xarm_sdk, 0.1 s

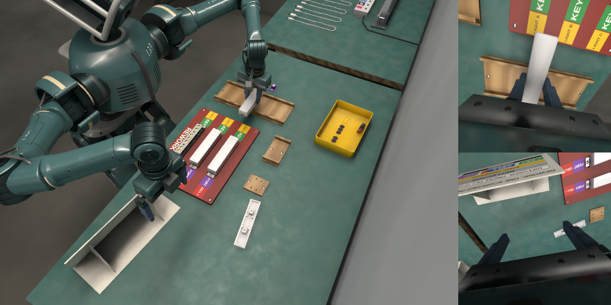R 459 -269 994, 0 0 -100, 0 100 0, 110. L 367 282 837, -1 -1 -100, -100 -8 1, 33. Base. Camera 810 -506 1682, -35 50 -79, 83 56 -1
right.set_servo_cartesian([459.4, -268.7, 994.3, 180.0, 0.0, -180.0])
right.set_gripper_position(850)
left.set_servo_cartesian([367.5, 282.3, 837.2, 179.6, -0.3, -85.4])
left.set_gripper_position(256)
base.move(0.0, 0.0, 0.0)

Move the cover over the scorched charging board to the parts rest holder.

right.set_servo_cartesian([459.5, -268.8, 994.5, 180.0, 0.0, -180.0])
left.set_servo_cartesian([383.9, 323.8, 829.2, 179.7, -0.1, -85.4])
left.set_gripper_position(179)
